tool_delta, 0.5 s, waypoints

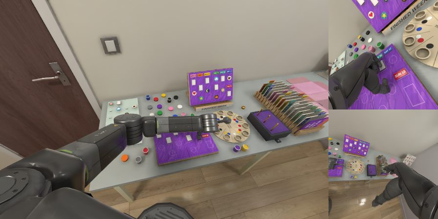R 425 60 152, 0 100 0, 34 0 94, 96, tips 15 -12 123, 21 106 124, 4 106 125, -13 107 122, -28 104 102. L 165 619 408, 1 100 -8, 21 -8 -97, 24, tips 16 -20 106, 17 -73 107, 6 -44 74, -10 -41 66, -21 -39 59. Base. Head 20 46. Camera 643, -1 72 69, 100 1 0

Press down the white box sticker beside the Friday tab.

R500499500 L500500505500500500501t500499501i500498501m500500499r500500499l500500500 B500500500
